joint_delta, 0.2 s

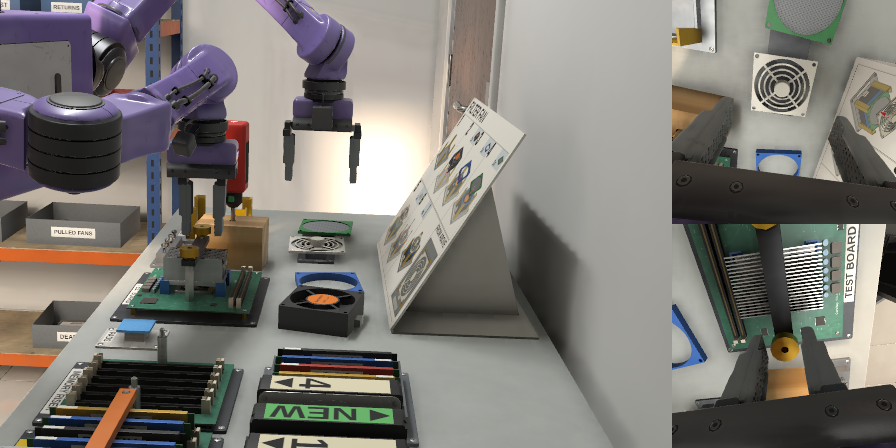R joints 81 9 97 106 42 121 127, 352 72 93, 0 0 -100, -95 -31 0, 34. L joints 159 39 10 114 -30 -69 -30, 454 314 136, 0 0 -100, 97 26 0, 94. Torso joints 706. Base. Camera 869 -1080 415, -26 94 -24, 96 28 4

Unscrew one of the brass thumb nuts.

R459492532500432557772500 B500500500
